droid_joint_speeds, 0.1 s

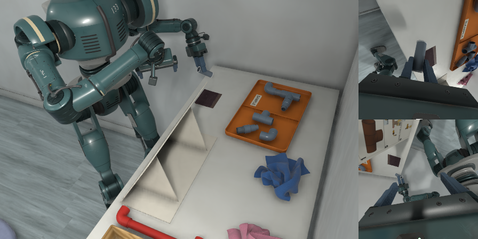R joints 80 15 -71 100 -69 88 -61, 317 66 1091, -43 37 -82, -56 -82 -7, 110. L joints -51 11 51 135 59 -76 55, 182 421 866, 44 -8 -89, 88 -15 45, 26. Torso joints 446. Base. Camera 1112 -513 1726, -58 48 -66, 68 73 -7

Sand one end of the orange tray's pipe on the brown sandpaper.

[-0.01, 0.01, 0.00, -0.02, 0.00, 0.01, -0.02, 0.00, 0.01, 0.01, -0.01, 0.01, -0.02, -0.01, 0.02, 1.00, 0.000, 0.001, -0.001, 0.48]
